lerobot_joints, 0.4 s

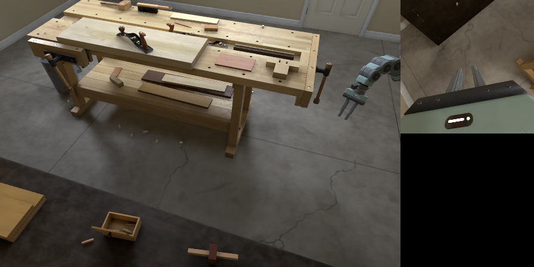R joints 14 9 -25 25 -40 -33 -29, 736 62 918, 45 10 -89, 20 -98 0, 27. Torso joints 324. Base. Camera 2016 613 1993, -36 -58 -73, -85 53 0
{"j1.pos": 14.0, "j2.pos": 9.1, "j3.pos": -25.4, "j4.pos": 25.0, "j5.pos": -39.7, "j6.pos": -33.2, "j7.pos": -29.1, "grip.pos": 25, "t1.pos": 323.7, "forward.pos": 0.0, "left.pos": 0.0, "turn_left.pos": 0.0}

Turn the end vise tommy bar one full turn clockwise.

{"j1.pos": 14.1, "j2.pos": 9.1, "j3.pos": -25.5, "j4.pos": 24.9, "j5.pos": -39.6, "j6.pos": -33.2, "j7.pos": -29.0, "grip.pos": 25, "t1.pos": 323.7, "forward.pos": -69.7, "left.pos": 10.9, "turn_left.pos": -0.2}
